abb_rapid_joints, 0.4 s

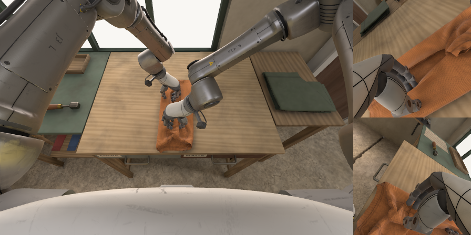R joints 96 37 -114 115 -122 21 -143, 420 3 881, -1 -7 -100, 18 98 -7, 24, tips 15 30 134, 25 70 136, 6 71 135, -12 71 131. L joints 105 13 -145 72 -156 -27 -100, 618 39 822, 0 18 -98, 1 98 18, 24, tips 15 -30 134, 25 -71 135, 6 -71 136, -12 -71 131. Torso joints 763. Base. Head 0 59. Camera 125 -1 1446, 51 0 -86, 0 -100 0
T_ROB_R: MoveAbsJ [95.6,37.2,-113.6,114.6,-121.9,20.8,-142.6], vmax, fine, tool0;
T_ROB_R: g_MoveTo 23.8;
T_ROB_R: Set_thumb [15.3,30.5,134.1];
T_ROB_R: Set_index [24.6,70.1,135.6];
T_ROB_R: Set_middle [6.3,70.8,135.2];
T_ROB_R: Set_ring [-11.6,71.0,131.1];
T_ROB_L: MoveAbsJ [104.8,12.7,-145.4,72.5,-155.9,-27.5,-100.1], vmax, fine, tool0;
T_ROB_L: g_MoveTo 24.2;
T_ROB_L: Set_thumb [15.3,-30.4,133.9];
T_ROB_L: Set_index [24.7,-70.6,135.5];
T_ROB_L: Set_middle [6.4,-70.9,135.6];
T_ROB_L: Set_ring [-11.7,-71.0,131.4];
Set_torso [763.3];
Set_base [0.0,0.0,0.0];
Set_head [0.1,58.9];

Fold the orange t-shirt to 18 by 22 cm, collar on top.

T_ROB_R: MoveAbsJ [102.3,24.7,-123.0,105.6,-110.2,11.8,-148.9], vmax, fine, tool0;
T_ROB_R: Set_thumb [15.7,31.0,134.2];
T_ROB_R: Set_middle [6.3,70.4,135.3];
T_ROB_L: MoveAbsJ [104.8,12.8,-145.4,72.5,-155.8,-27.4,-100.1], vmax, fine, tool0;
T_ROB_L: g_MoveTo 24.6;
T_ROB_L: Set_thumb [15.0,-29.8,134.1];
T_ROB_L: Set_index [24.6,-71.4,135.5];
T_ROB_L: Set_ring [-11.7,-71.2,131.4];
